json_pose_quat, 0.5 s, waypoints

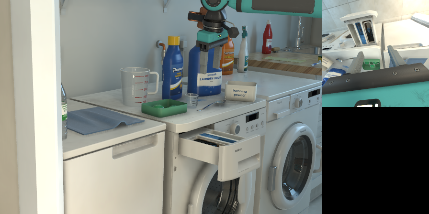R 676 -292 1067, 1 -18 -98, 67 73 -13, 64. Camera 950 1215 1294, -8 -97 -23, -100 7 3
{"arm": {"position": [0.676, -0.292, 1.067], "rotation": [0.036, 0.359, 0.929, -0.082], "gripper": 0.064}}

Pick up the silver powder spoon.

{"arm": {"position": [0.651, -0.433, 1.023], "rotation": [0.068, 0.663, 0.728, -0.161], "gripper": 0.046}}
